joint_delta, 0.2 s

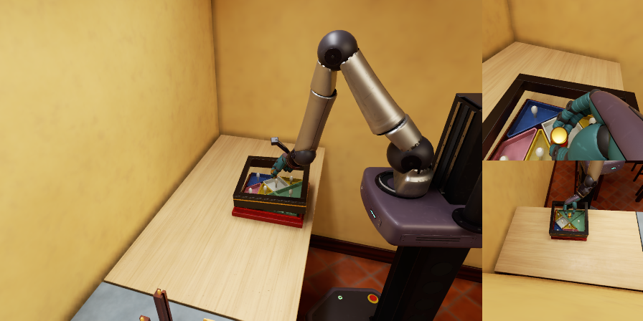R joints 17 41 -8 128 54 -36 37, 416 -268 144, 50 -14 -86, -27 -96 0, 17, tips 15 30 124, 24 62 125, 7 61 125, -10 43 56, -22 42 50. Torso joints 757. Base. Camera 479 767 834, 6 -85 -52, -100 -6 -2

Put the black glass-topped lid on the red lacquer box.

R503506505504487493512485t505528489i497484494m498487494r500500500l500500500 B500500500
